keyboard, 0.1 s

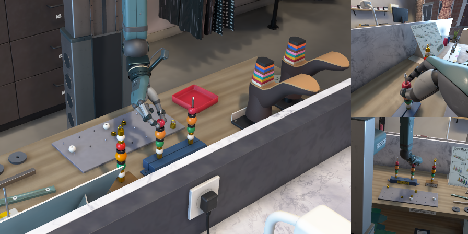R -10 897 1372, 60 73 -33, -48 0 -88, 10, tips 15 30 124, 15 64 125, 7 45 63. Base. Camera 1048, 2 54 84, 100 -4 0

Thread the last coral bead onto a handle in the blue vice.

> f1 x1 thumb 0 -4 1 index 0 4 1
